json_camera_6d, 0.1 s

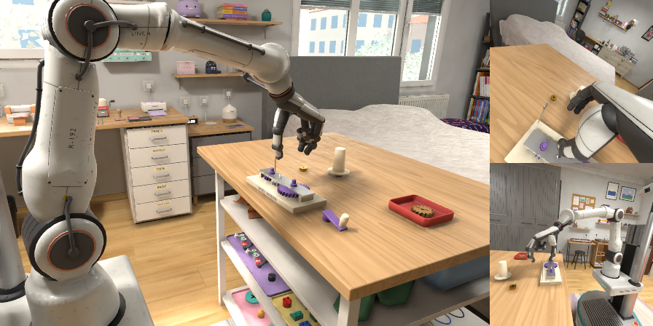R 139 -38 993, -7 90 44, 83 -19 52, 74, tips 22 22 176, 34 115 178, 9 119 178, -14 57 94, -31 55 85. Base. Camera 393, 0 -95 -32
{"arm": {"position": [0.139, -0.038, 0.993], "rotation": [-0.548, -0.399, 0.735, 0.834, -0.192, 0.518], "gripper": 0.074, "thumb": [0.022, 0.022, 0.176], "index": [0.034, 0.115, 0.178], "middle": [0.009, 0.119, 0.178], "ring": [-0.014, 0.057, 0.094], "little": [-0.031, 0.055, 0.085]}, "base": [0.000, 0.000, 0.000]}

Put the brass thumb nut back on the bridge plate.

{"arm": {"position": [0.147, -0.047, 1.009], "rotation": [-0.572, -0.377, 0.729, 0.819, -0.201, 0.538], "gripper": 0.057, "thumb": [0.022, 0.030, 0.176], "index": [0.034, 0.103, 0.178], "middle": [0.009, 0.107, 0.178], "ring": [-0.014, 0.057, 0.094], "little": [-0.030, 0.055, 0.084]}, "base": [0.000, 0.000, 0.000]}
